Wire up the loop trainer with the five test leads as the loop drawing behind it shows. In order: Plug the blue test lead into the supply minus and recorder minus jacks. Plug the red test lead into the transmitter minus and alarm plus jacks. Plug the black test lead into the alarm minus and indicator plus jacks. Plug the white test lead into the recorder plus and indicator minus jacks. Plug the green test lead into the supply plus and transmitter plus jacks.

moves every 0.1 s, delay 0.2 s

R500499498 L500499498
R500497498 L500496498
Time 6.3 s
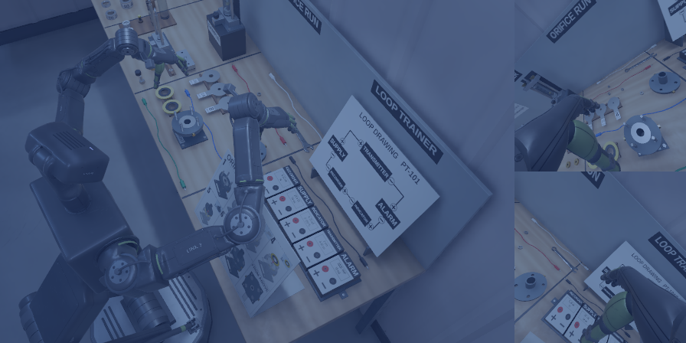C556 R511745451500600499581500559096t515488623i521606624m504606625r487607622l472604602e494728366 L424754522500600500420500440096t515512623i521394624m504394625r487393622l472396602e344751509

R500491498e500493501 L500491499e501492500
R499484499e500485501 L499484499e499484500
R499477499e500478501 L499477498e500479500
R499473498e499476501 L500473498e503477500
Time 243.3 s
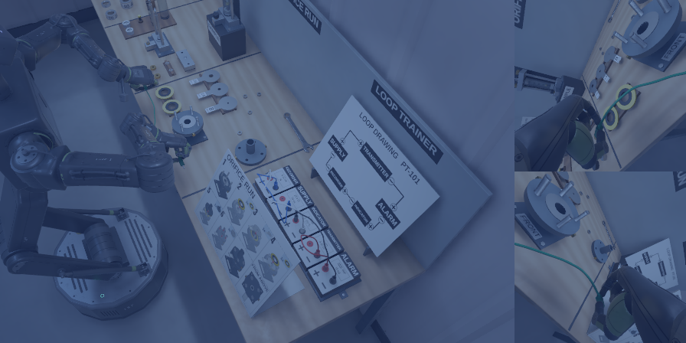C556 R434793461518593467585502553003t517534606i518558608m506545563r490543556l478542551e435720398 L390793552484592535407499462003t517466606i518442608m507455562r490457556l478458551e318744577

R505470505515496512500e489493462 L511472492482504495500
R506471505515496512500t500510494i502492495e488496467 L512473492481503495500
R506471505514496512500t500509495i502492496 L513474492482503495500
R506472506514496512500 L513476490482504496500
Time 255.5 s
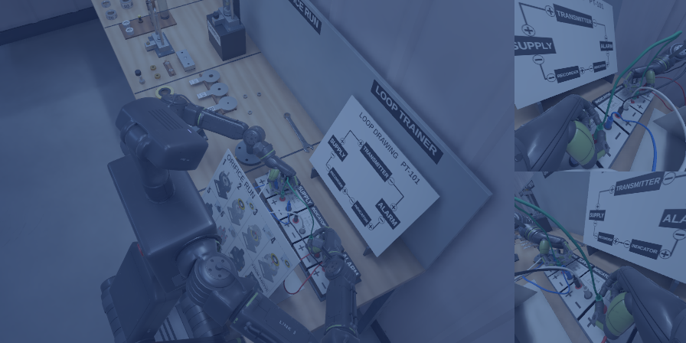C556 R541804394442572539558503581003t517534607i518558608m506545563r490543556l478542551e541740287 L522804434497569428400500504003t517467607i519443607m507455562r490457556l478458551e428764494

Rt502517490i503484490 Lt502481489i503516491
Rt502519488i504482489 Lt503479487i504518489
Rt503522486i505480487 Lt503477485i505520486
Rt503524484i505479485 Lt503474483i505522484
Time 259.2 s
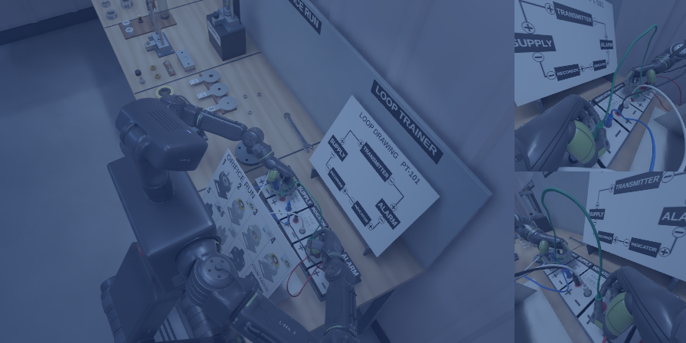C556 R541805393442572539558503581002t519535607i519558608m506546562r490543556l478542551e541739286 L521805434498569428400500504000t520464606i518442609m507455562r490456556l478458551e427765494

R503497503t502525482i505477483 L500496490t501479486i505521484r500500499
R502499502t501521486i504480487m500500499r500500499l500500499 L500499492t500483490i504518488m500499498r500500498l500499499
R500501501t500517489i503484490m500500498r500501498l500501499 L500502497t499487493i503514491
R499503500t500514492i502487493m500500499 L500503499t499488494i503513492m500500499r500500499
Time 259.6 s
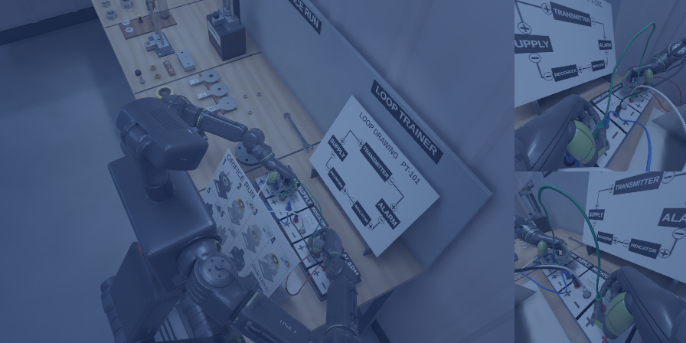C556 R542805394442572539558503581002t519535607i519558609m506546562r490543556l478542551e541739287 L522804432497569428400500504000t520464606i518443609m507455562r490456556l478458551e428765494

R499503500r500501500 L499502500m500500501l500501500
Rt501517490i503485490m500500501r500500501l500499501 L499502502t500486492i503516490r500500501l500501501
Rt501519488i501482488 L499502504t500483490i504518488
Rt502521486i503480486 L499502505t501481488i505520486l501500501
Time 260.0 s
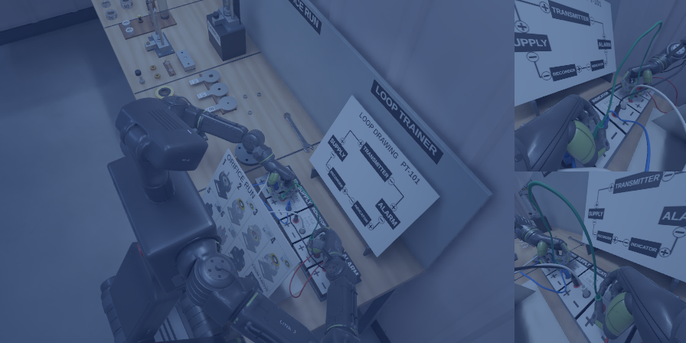C556 R542806393442572539558503581002t518535607i521558609m506546561r490544555l478543550e541740287 L522805431498569428400500504000t520464606i518442609m507455561r490456555l478458550e428765493

Rt503524484i505478484l501500500 L499502506t500479486i504522484
Rt503526482i505477482 L499502506t501477484i506523482
Rt503527481i505476481 L499502505t501476484i506524481
hold
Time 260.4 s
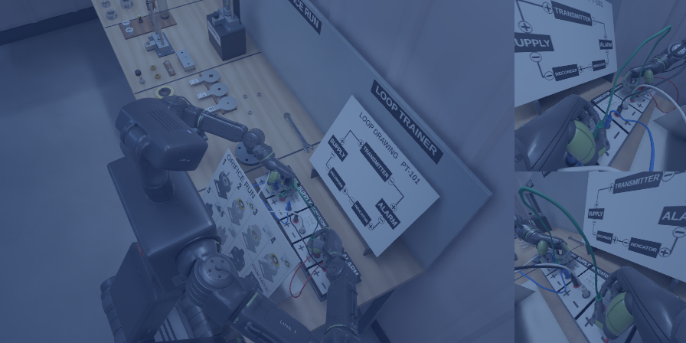C556 R542806394442572539558503581002t518535607i519558609m506546562r490544556l478542551e541740287 L522805433498569428400500504000t520464606i518443609m507454562r490456556l478458551e428765494

Rr500499500
hold
hold
hold
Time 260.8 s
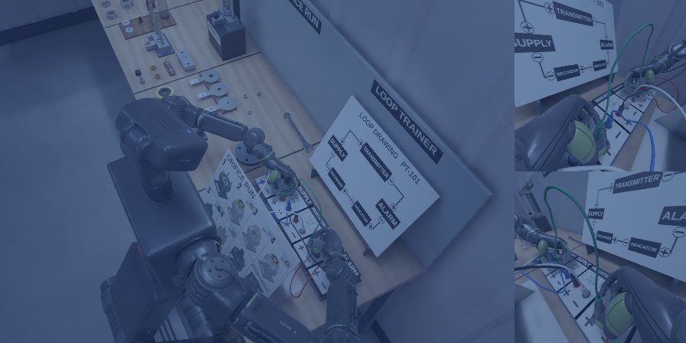C556 R542806393442572539558503581002t518535607i519558609m506546562r490543556l478542550e541740287 L522805434498569428400501504000t521463606i518442609m507454562r490456556l478458551e428765494

hold
hold
hold
hold
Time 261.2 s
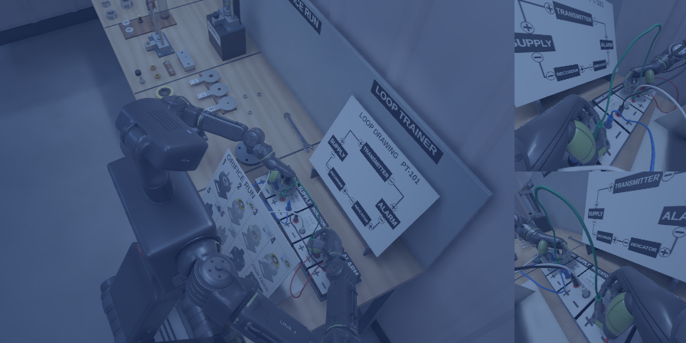C556 R542806394442572539558503581002t518535607i519558609m506546562r490543556l478542550e541740287 L522805434498569428400501504000t521463606i518442609m507454562r490456556l478458551e428765494

hold
hold
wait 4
L498501502
L498499502
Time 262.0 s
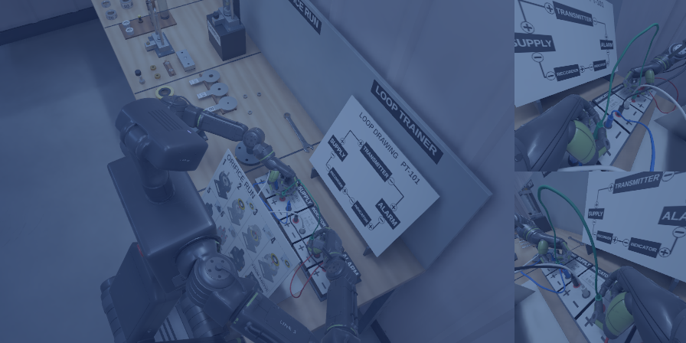C556 R542806394442572539558503581002t518535607i519558609m506546562r490543556l478542550e541740287 L522805434498569428400501504000t521463606i518442609m507454562r490456556l478458551e428765494

L499496501
L501494496
L504494491t500479487i505521485
L503498493t500483490i504518488m500500499r499500499l500500499
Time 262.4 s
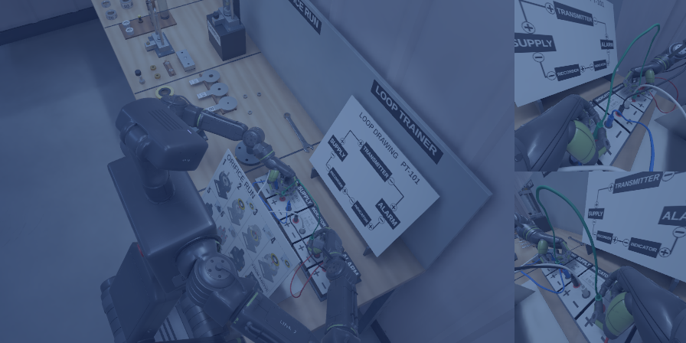C556 R542806394442572539558503581002t518535607i519558609m506546562r490543556l478542550e541740287 L522804434498569428400500504000t520463606i518442609m507454562r490456556l478458551e428765494

L501502497t499488493i503514491
L499504500t499489494i503513492
L498503500m500500501
L499501502
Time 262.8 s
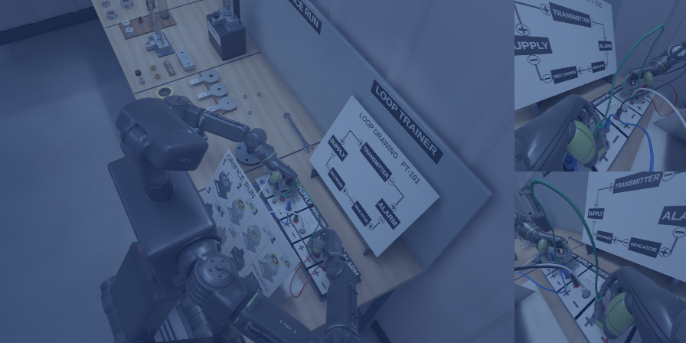C556 R542806394442572539558503581002t518535607i519558609m506546562r490543556l478542550e541740287 L524804432498569428400500504000t520464606i518442609m507454561r490456555l478458550e430765493

L499500504
L499499504
L499499504
L500500505
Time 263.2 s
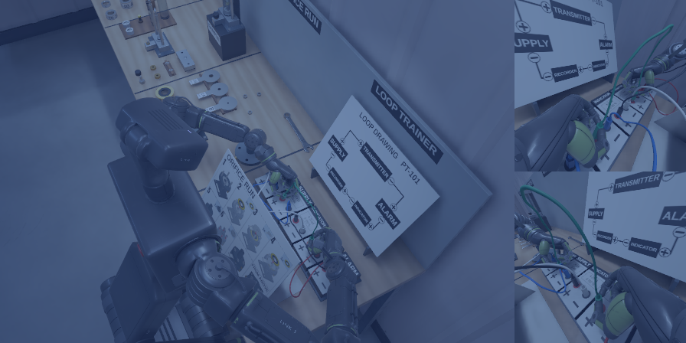C556 R542806394442572539558503581002t518535607i519558609m506546562r490543556l478542550e541740287 L523805433498569428400500504001t519464606i518443609m507454562r489457555l478458550e429765493

L500500505
Lt500485492i504515491r500500501l501500501
Lt500482490i504517489
Lt500480488i504519487
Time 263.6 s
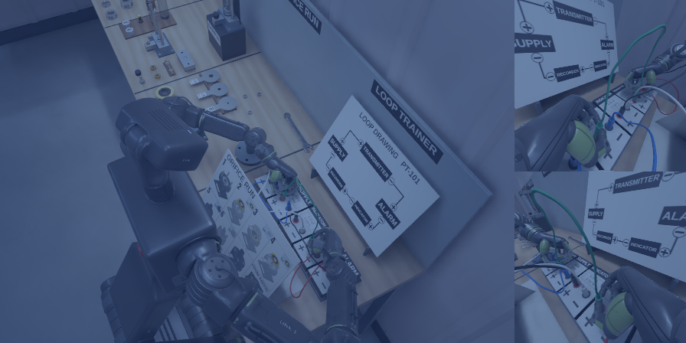C556 R542806394442572539558503581002t518535607i519558609m506546562r490543556l478542550e541740287 L523805434498569428400500504001t520465606i518443609m507454562r489457555l478458550e429765493

Lt501478485i505521484
Lt501476483i506523482
Lt501475482i506524481
hold
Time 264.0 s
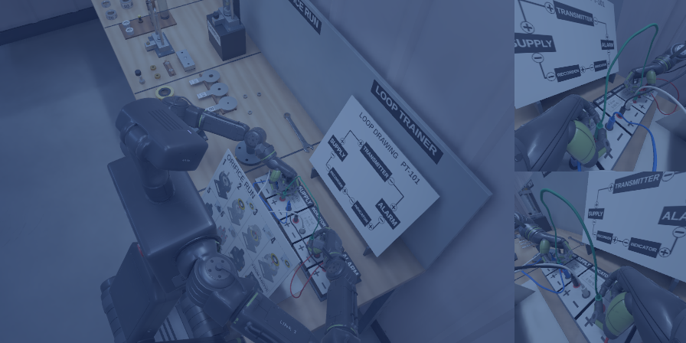C556 R542806394442572539558503581002t518535607i519558609m506546562r490543556l478542550e541740287 L523805434498569428400500504001t520464606i518443609m507454562r490457556l478458551e429765493

hold
hold
hold
hold
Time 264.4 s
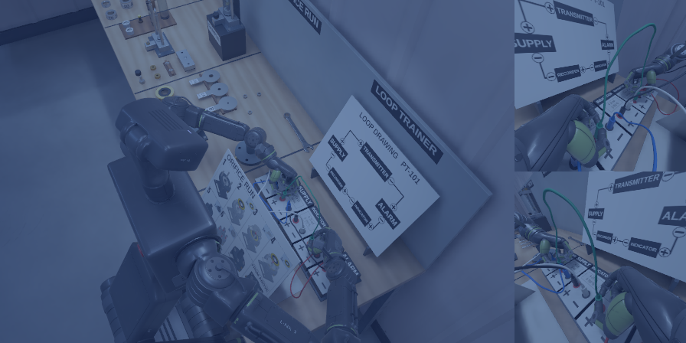C556 R542806394442572539558503581002t518535607i519558609m506546562r490543556l478542550e541740287 L524805434498569428400500504001t521464606i518443609m507454562r490457556l478458551e429765493

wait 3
R499500500500499500500
R498501500 L498500502500499499500
R498501500500498499500 L497501502500498498500
R497502500500497497500 L496502501499498498500
R497504500500497497500 L495504501499498497500
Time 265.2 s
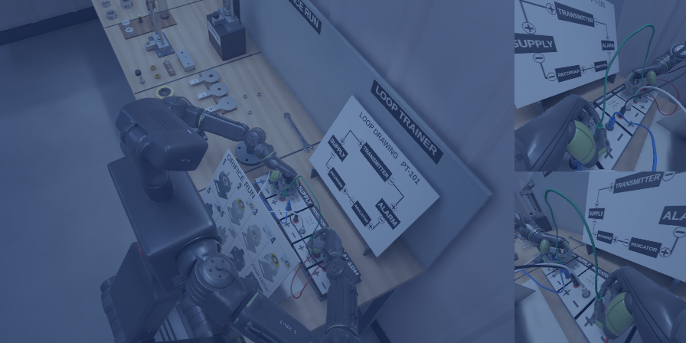C556 R542806393442572539558503582002t518535607i519558609m506546562r490543556l478542550e541740287 L523805434499569428400501502001t521464606i518442609m507454562r489457556l478458551e428765493

R496506499500497498500 L495506501500498498500e493499501
R496507499 L495507501500498499500
R497508499 L496508501
R496509499 L496509501
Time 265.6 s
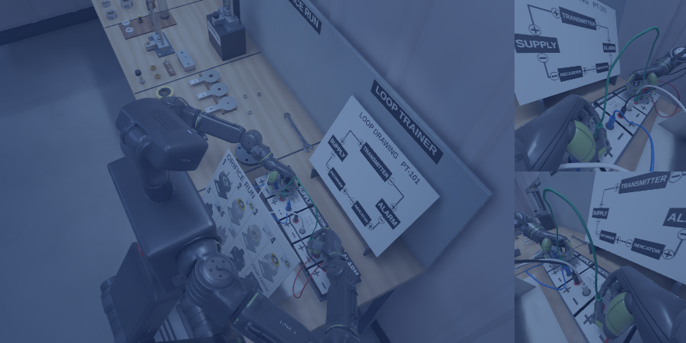C556 R542807393443574537555500584002t518535607i519558608m506546562r490543556l478542550e541741288 L523806434504568427400505499000t521464606i518442609m507454562r490457556l478458551e426766493

R496511499 L496511501
R496512499 L495512500
R496511499 L495512500
L495513500
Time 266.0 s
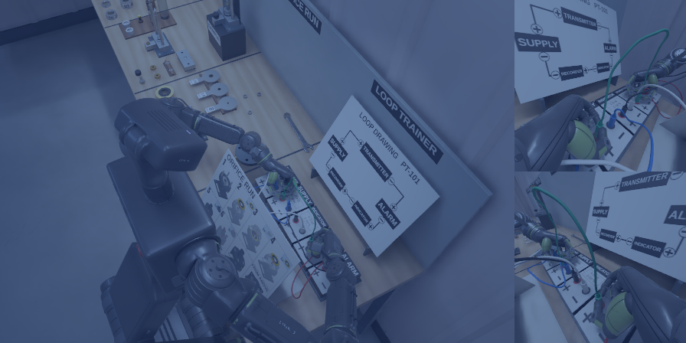C556 R542809393444574537554500584002t520535607i519558608m506546562r490543556l478542550e541742288 L523807434506568427400507498000t522463605i518442609m507454562r490457556l478458551e425766493

R497507499
hold
Lt498477485
hold
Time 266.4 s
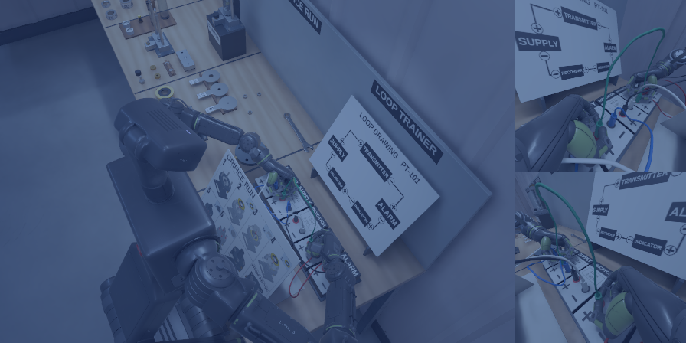C556 R542810393444574537555500584002t520535607i519558608m506546562r490543556l478542550e541743288 L523808435506568427400507498000t523463604i518442609m507454562r490457556l478458551e425767493

hold
L496510500t500477485
L497505501500500501500t499480488i505522484m500501502r500501501l500501501
L499500501500500500500t497491496i502511492m500502506r500501502l500500503
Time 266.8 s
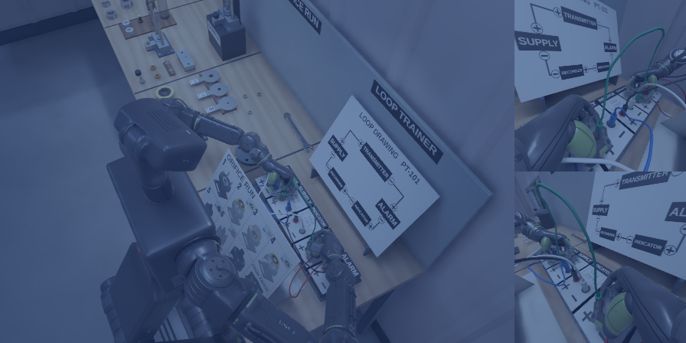C556 R542810393444574537555500584002t520535607i519558608m506546562r490543556l478542550e541743288 L523808435506568427400507498000t523463604i518442609m507454562r490457556l478458551e425767493

L499498501t495503501i500499498m500501507r501504506l501502504
L499497501t495507502i499495499m500502508r500502505l501502507
L500493500502501503500t494507502i499494499m500502505
L500488500504503505500t496506501m500501504r500500502
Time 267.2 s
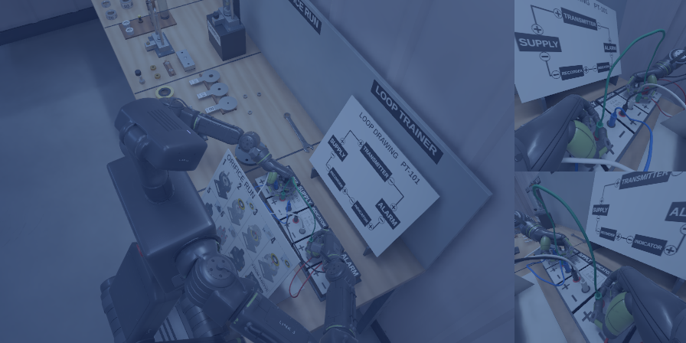C556 R542810393444574537555500584002t520535607i519558608m506546562r490543556l478542550e541743288 L522807435506569427400507498002t521465605i518441608m507456568r490460560l478459554e425766493

L499487500504503505500t497503500i500498500r500500502l500500502
L498489499504502504500t500500499m499499502r500500502
L499493499i500501501r500500502
L500497500501501500500t502498500i500501500r500500502
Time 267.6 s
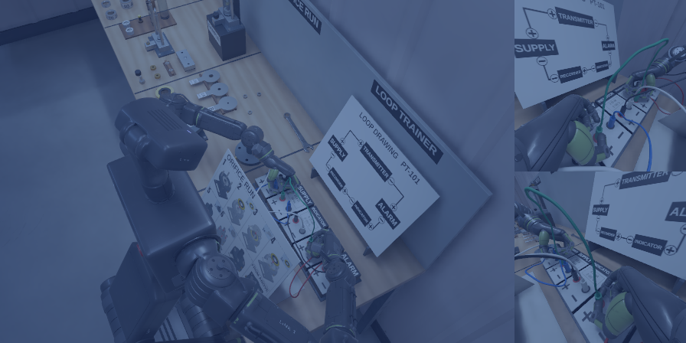C556 R542810393444574537554500584002t520535607i519558608m506546562r490543556l478542550e541743288 L522803435499572431400501502010t516471607i518436608m507458573r490460563l478461559e427763495

L499499500500501500500r500500502
hold
hold
hold
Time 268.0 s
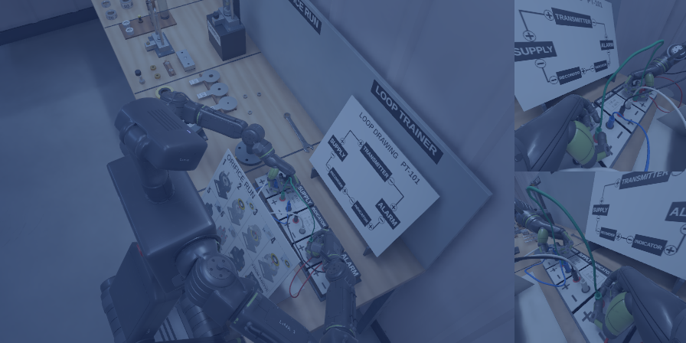C556 R542810393444574537554500584002t520535607i519558608m506546562r490543556l478542550e541743288 L522802435498573432400500503008t518470606i518436608m506457574r490460566l478461560e428762495

hold
L500499500
L501500500
hold
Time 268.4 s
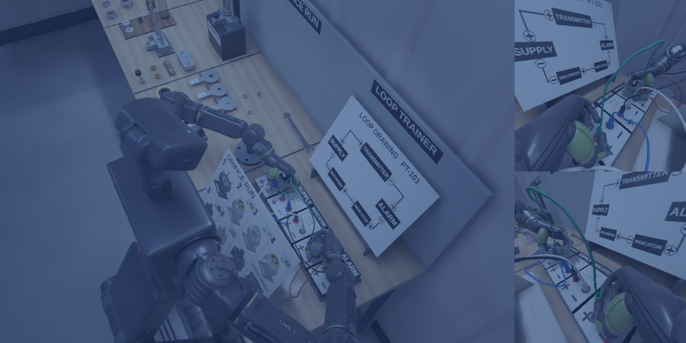C556 R542810393444574537555500584002t520535607i519558608m506546562r490543556l478542550e541743288 L522802435498573432400500503008t518470607i518436608m506457574r490460566l478461560e428762495

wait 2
Lt500496500i501505500
L500500499
Li501505500
Lt500498500i500505500
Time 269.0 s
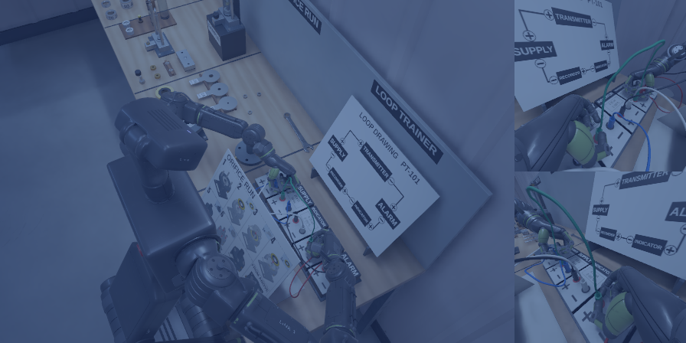C556 R542810393444574537554500584002t520535607i519558608m506546562r490543556l478542550e541743288 L522802435498573432400500503007t518469607i518437608m506457574r490460566l478461560e429762495

Lt500498500i500505500
Lt500503500i500505500
L500500499i501505500
Lt500498498i501503498
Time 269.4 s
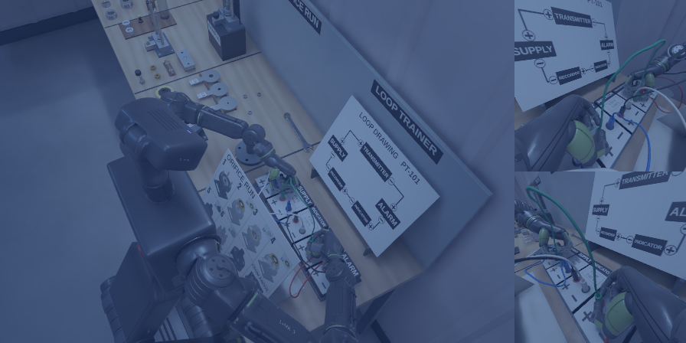C556 R542810393444574537554500584002t520535607i519558608m506546562r490543556l478542550e541743288 L522803435498573432400500503000t518465607i519444608m506457574r490460566l478461560e429762495

L499502498t501488494i502509493m500499498r500500498l501500498
L498505498t502480489i503515488m501500497r500500497
L498506499t503476485i504520484l501500497
L498508500m500500497r500500497
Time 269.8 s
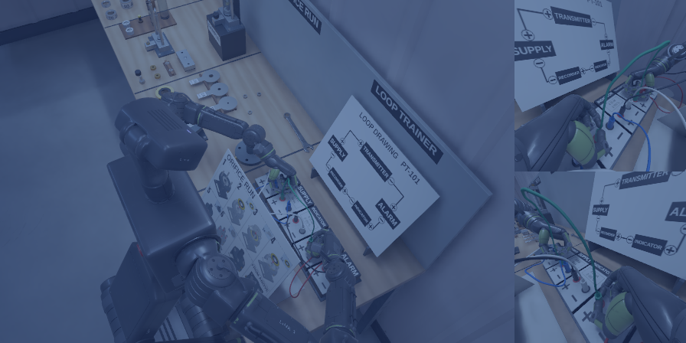C556 R542810393444574537554500584002t520535607i519558608m506546562r490543556l478542550e541743288 L522803435498573432400500503000t518464605i520448607m506457574r490460566l478461559e429762495

L498511500m500500497r500500497l501500498
L498512500i504519486m500500497r500500497l501500498
L497512500m500500497r500500497l500500498
L497513500m500500497l500500498
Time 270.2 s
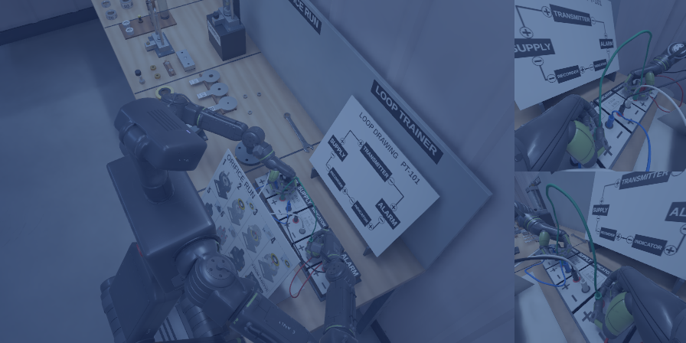C556 R541810393444574537555500584002t520535607i519558608m506546562r490543556l478542550e541743288 L522805434498573432400500503000t518461603i520448605m506457570r490460562l479461556e429763494

L497513501t502480489i504519488m500500497r500499497l500500498
Lm500500497l500499498
Ll500499498
Lm500499498r500499498
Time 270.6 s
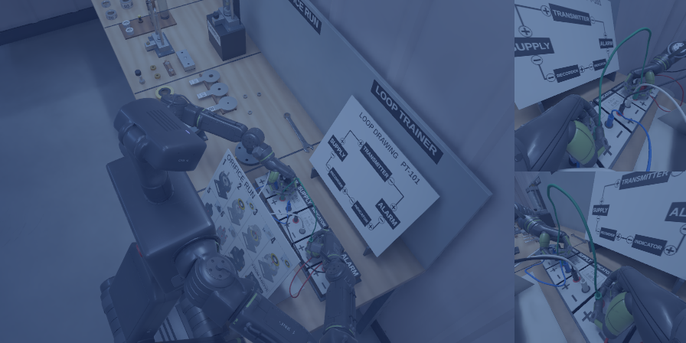C556 R541810393444574537555499584002t520535607i519558608m506546562r490543556l478542550e541743288 L522805434499573432400501503000t519461602i520448604m507457566r490460559l479460554e429764494

Rt502526482i505476482m500499501 L497512501r500499499
Rt500519488i503483488m500499503r500499502l500499501 L497511501t501487495i502511494m500500502r500500501l500500501
R497505499t498504496i500498496m500498507r500499503l501499503 L498510501500500501500t499501502i499496501m500501507r500501503l501502503
R498503499t497492500i498510499m500501508r500498508l501498507 L498507501t499511504i498484503m500500506r500501507l500501505
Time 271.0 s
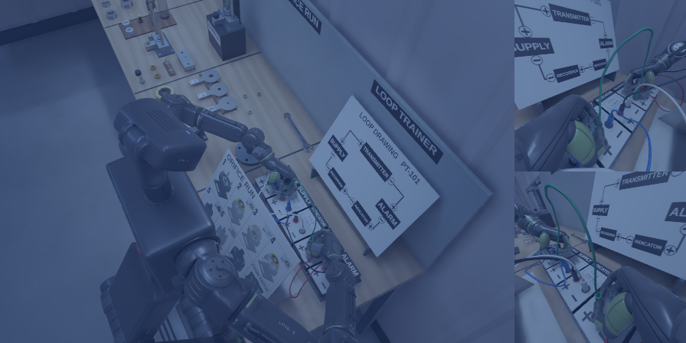C556 R541810393444574537555499584002t520535607i519558608m506545562r490543556l478542550e541743288 L522805434499574432400501503000t519461602i520448604m507456563r490459557l478459552e429764494

R499501500500500500500t497489501i498511500m500499509r500499505l501498505 L498503500t498513505i497482504m500500505r500501505l500501504
R500498501t497488502i498511501m500500506l500499503 L500499500t497515505i497483504l500500503
R500496501t498491500i499504500r500500502l500500502 L500495500499500499500t498508501i498491502m500500505r500500502
R500493499l500500502 L499492501t500502500i500499500r500500502l500500502
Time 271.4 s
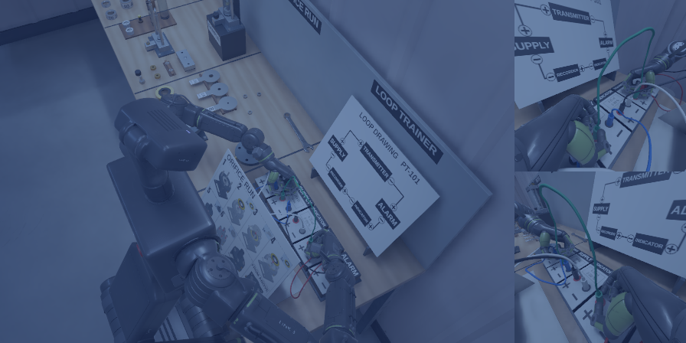C556 R541810393444574537554500584011t518529606i517566607m506544571r490541562l479540556e541743288 L522806434499574433400501503008t518469605i518436606m507456570r491460563l478461556e428764494

R501490498t500497499i500499500r500500502 L499491501i500503499
R503486498t500500499r500500502l500500502 L500489504i500503500r499500502l500500502
R506483498t501503500 L501486508
R512478499t501504500r500499501 L506482512
